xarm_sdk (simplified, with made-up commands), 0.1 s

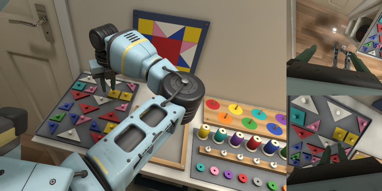R 555 -203 74, 0 1 -100, 50 -87 -1, 23. L 421 222 241, 0 0 -100, 0 -100 0, 110. Camera 29 -382 579, 71 6 -70, 14 -99 6
right.set_servo_cartesian([555.3, -202.8, 73.8, -179.6, -0.2, 30.1])
right.set_gripper_position(180)
left.set_servo_cartesian([421.4, 222.3, 240.7, -179.9, 0.0, 0.1])
left.set_gripper_position(850)

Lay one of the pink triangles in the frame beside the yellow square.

right.set_servo_cartesian([572.9, -156.5, 72.8, -179.6, -0.1, 35.4])
left.set_servo_cartesian([421.3, 222.5, 240.9, -180.0, 0.0, 0.0])
